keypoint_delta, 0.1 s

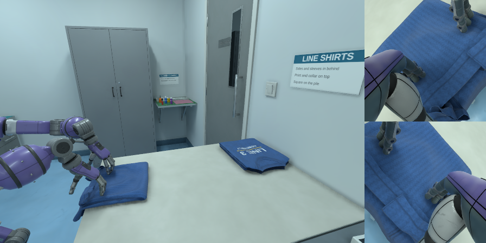R -406 479 599, -23 97 -10, 89 26 39, 94, tips 15 -8 124, 21 101 125, 4 101 125, -13 102 122. L -430 479 760, -26 97 3, -96 -26 11, 94, tips 15 8 124, 21 -101 126, 4 -101 125, -12 -102 121. Base. Camera 1334, -1 30 95, 100 2 0

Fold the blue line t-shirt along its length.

R500503500t500500500m500500500r500500500 L500503500504501500496499500t500500500i500500500m500500500r500500500 B500500500
